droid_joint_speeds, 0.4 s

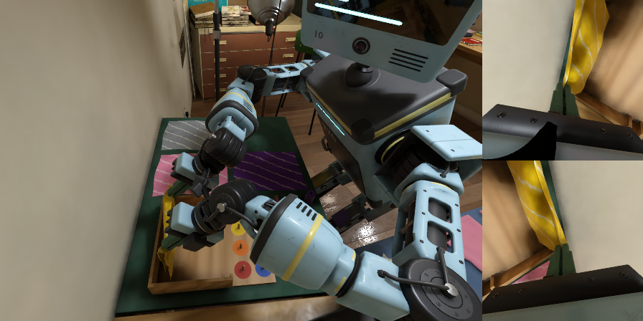R joints 129 -12 -94 59 56 -82 -8, 662 105 143, 65 -11 -75, 74 -10 66, 2. L joints 128 49 -92 99 63 -61 -41, 677 248 146, 66 -10 -74, -73 11 -67, 2. Torso joints 318. Base. Camera 605 502 643, -21 -68 -70, -97 24 6

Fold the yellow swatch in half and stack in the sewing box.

[-0.03, 0.00, -0.01, -0.01, -0.02, 0.02, 0.01, 0.96, -0.03, 0.00, -0.01, -0.01, -0.03, 0.03, 0.01, 0.97, 0.000, 0.000, 0.000, 0.000]
